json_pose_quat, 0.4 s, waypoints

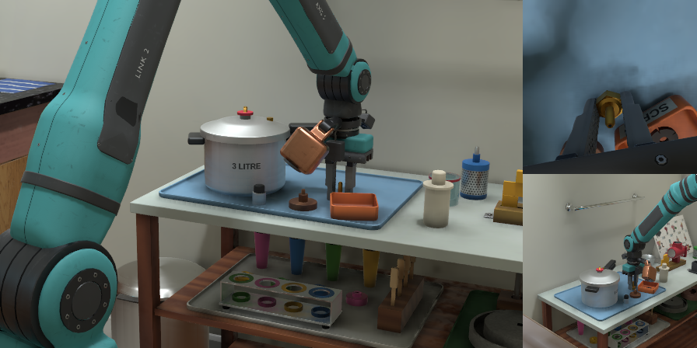R 701 -303 18, 0 0 -100, -26 -97 1, 25. Camera -851 -454 488, 95 19 -27, 20 -98 1
{"arm": {"position": [0.701, -0.303, 0.018], "rotation": [0.002, 0.991, -0.130, -0.001], "gripper": 0.025}}

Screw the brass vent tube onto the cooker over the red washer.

{"arm": {"position": [0.701, -0.303, 0.058], "rotation": [0.002, 0.997, -0.075, 0.001], "gripper": 0.021}}
